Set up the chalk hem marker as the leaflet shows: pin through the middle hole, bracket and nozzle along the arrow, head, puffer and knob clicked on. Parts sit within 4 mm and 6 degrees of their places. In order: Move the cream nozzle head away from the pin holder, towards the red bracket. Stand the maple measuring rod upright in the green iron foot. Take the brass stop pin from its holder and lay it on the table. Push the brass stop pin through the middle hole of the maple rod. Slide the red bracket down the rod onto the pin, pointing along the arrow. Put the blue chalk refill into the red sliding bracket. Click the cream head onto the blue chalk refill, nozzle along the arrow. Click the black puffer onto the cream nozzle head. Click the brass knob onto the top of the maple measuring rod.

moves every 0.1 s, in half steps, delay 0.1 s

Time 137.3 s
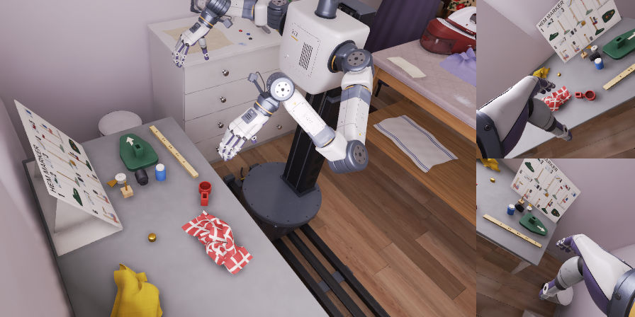C545 R477680557500600500416500446096t515488623i521606624m504606625r487607622l472604602e479661646 L519687450500600500584500554096t515512623i521394624m504394625r487393622l472396602e604688448

hold
B500502504
B500508514
B500515527
B500523540
B501530553
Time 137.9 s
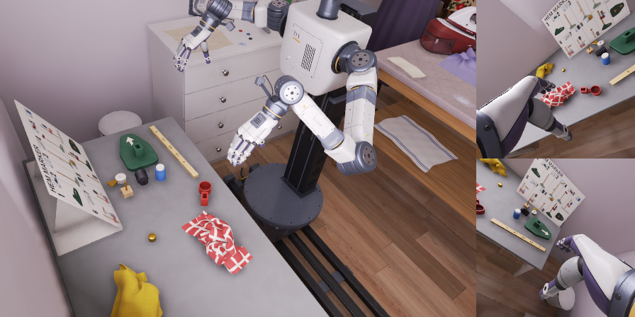C545 R480680547500600500419500442096t515488623i521606624m504606625r487607622l472604602e478661639 L528687443500600500581500559096t515512623i521394624m504394625r487393622l472396602e611688446

B503536562
B505541570
B507543574
B509543575
B512543577
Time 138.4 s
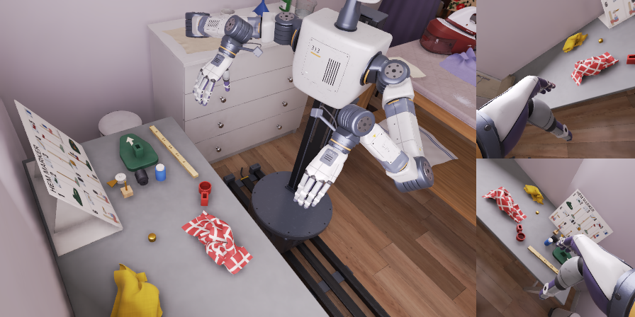C545 R503680499500600500436500424096t515488623i521606624m504606625r487607622l472604602e478661592 L575687410500600500564500577096t515512623i521394624m504394625r487393622l472396602e652688434

B514540573
B515536568
B514530558
B513525549
B511518536
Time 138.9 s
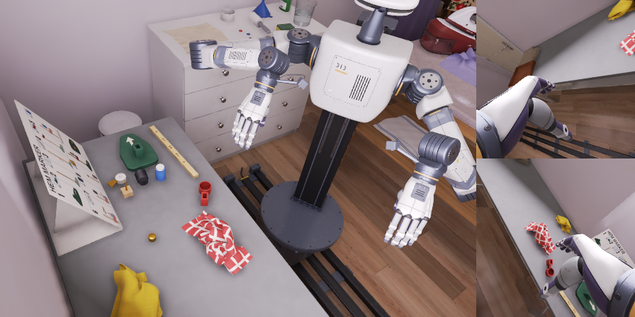C545 R533680455500600501456500410096t515488623i521606624m504606625r487607622l472604602e487661537 L625687386500600500544500590096t515512623i521394624m504394625r487393622l472396602e696688430

B507511523
B502504510
hold
hold
hold
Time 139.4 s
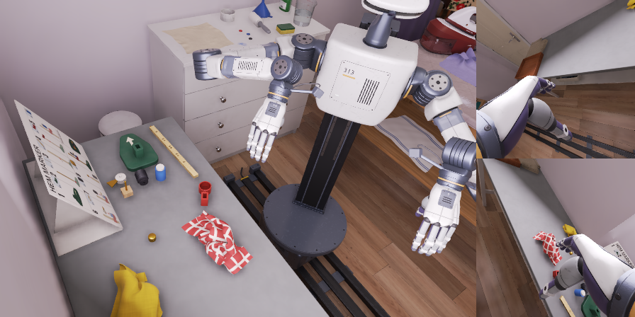C545 R541680446500600500462500408096t515488623i521606624m504606625r487607622l472604602e492661521 L637687383500600500538500592096t515512623i521394624m504394625r487393622l472396602e708688430

hold
hold
hold
hold
hold
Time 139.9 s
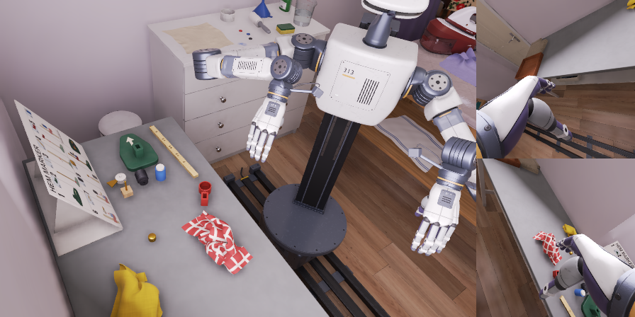C545 R541680446500600500462500408096t515488623i521606624m504606625r487607622l472604602e492661521 L636687383500600500538500592096t515512623i521394624m504394625r487393622l472396602e707688430

hold
hold
hold
Ri501500500r500492501l500499501
Ri502500500m501500500r500462496l502480507
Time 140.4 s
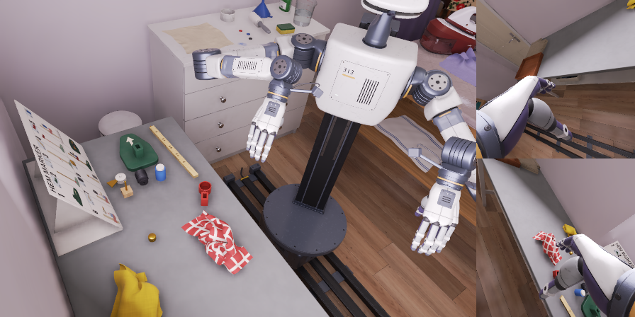C545 R541680446500600500462500408096t515488623i521606624m504606625r487607622l472604602e492661521 L636687383500600500538500592096t515512623i521394624m504394625r487393622l472396602e707688430

Ri502500500m502500500r502437471l505448498
Rm502500500r502446450l507437471
Rr502473451l505458452
Rr501495473l502486464
Rl500501482
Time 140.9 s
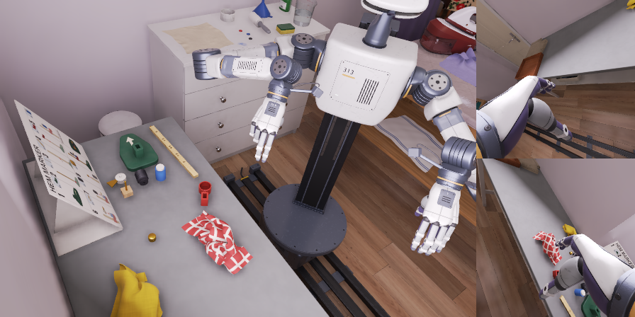C545 R541680446500600500462500408096t515488623i523606624m506606625r490540576l479538578e492661521 L636687383500600500538500592096t515512623i521394624m504394625r487393622l472396602e707688430

Rr500501497l500501496
R494502501500502500500t500511501i501485501m500488500l501501496
R484504502500504500500t500512501
R463508506500510500500t500513501i500487500m500488500
R437514508500518500500t500512500i500489500m500488500
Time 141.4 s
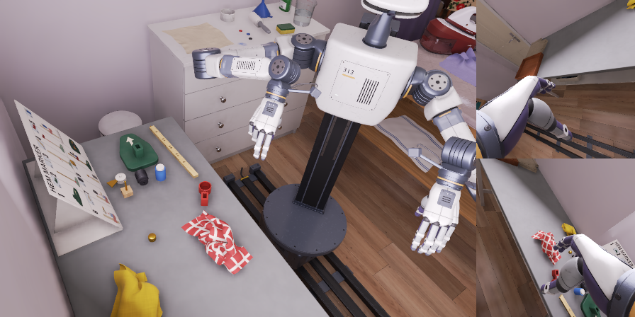C545 R538680446500600500460500408080t515498624i524591625m506596625r490540566l479539560e491661522 L636687383500600500538500592096t515512623i521394624m504394625r487393622l472396602e707688430

R412522511500524500500t500513500i500488500m500488500
R398528514500528500500t500512500i500495500m500488500
R390532513500530500500t500504500i500496500m500495500
R390534513500532500500t500503500i500498500m500496500
R392536513500532502500t500503500i500497500
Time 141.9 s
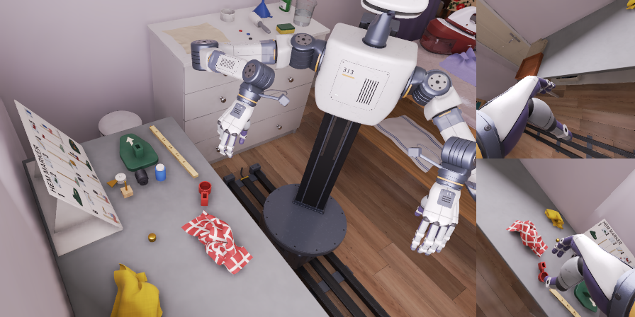C545 R514687449500600500439500420053t515513624i524581625m506581625r490541566l479539560e489662537 L636687383500600500538500592096t515512623i521394624m504394625r487393622l472396602e707688430

R391538515500532502500t501516498i499492499m500492498r500500498l500500498
R389540515500532500500t500505500i500497500m500497500r500500499l500499500
R391544515500532500500t500497500i500502500m500501500r500500501l500500501
R392548513500532502500t499492501r500500501l500500501
R394548511500530502500i500503500
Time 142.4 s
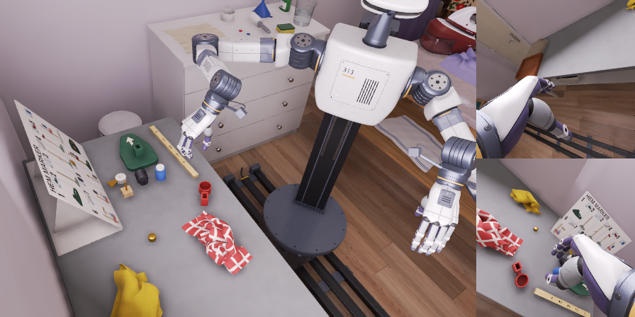C545 R486697453501600500419501441044t515518624i524577625m506577625r490540566l479539560e488663548 L636687383500600500538500592096t515512623i521394624m504394625r487393622l472396602e707688430

R394550513500532502500
R396552514500532502500
R398554514498532502500
R398556512498532500500
R400556512500532500500
